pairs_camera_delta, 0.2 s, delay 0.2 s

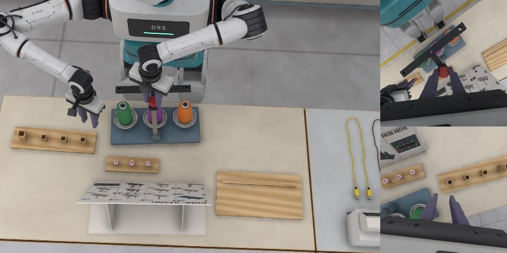R -368 -19 1697, -8 49 87, -89 -43 16, 36. L -123 -86 1536, -3 42 91, 90 41 -16, 31. Base. Camera 1677, 4 -42 -91

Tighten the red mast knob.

R: position x=+0 y=+0 z=+0 | L: position x=-1 y=-1 z=+0 rotation rx=-1.6 ry=+20.3 rz=+44.8 grip=-6 | base forward=+0 left=+0 turn_left=+0.0
